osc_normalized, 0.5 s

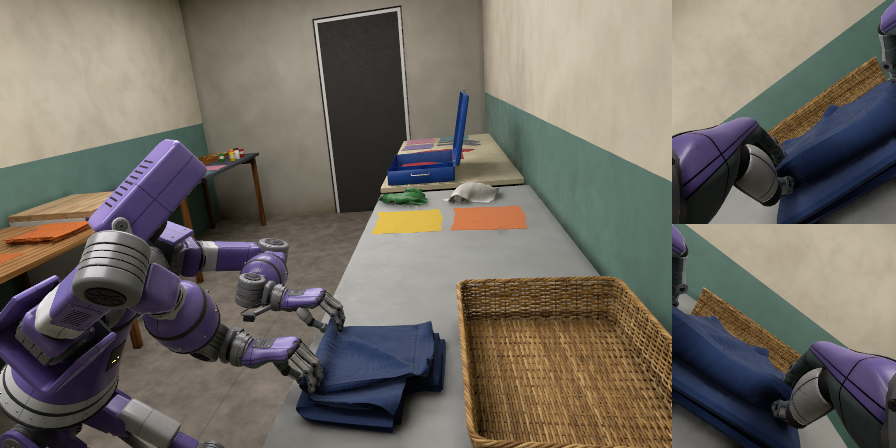R 560 -93 58, 58 -1 -81, 81 0 58, 4, tips 18 40 123, 21 60 126, 4 58 126, -13 53 122. L 558 109 58, 59 1 -81, -81 0 -59, 4, tips 16 -41 122, 21 -61 125, 4 -60 125, -12 -57 123. Base. Camera 843 -858 608, -24 93 -28, 97 21 -12

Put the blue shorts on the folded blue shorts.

[0.026, 0.003, 0.019, 0.009, -0.011, 0.016, 0.55, -0.019, -0.177, 0.038, 0.006, 0.113, 0.024, -0.001, 0.085, 0.012, -0.003, 0.078, -0.002, 0.029, 0.002, 0.017, 0.000, 0.000, 0.000, 0.53, -0.016, 0.182, 0.051, 0.004, -0.106, 0.032, -0.003, -0.074, 0.016, 0.004, -0.064, 0.000, 0.000, 0.000, 0.000]
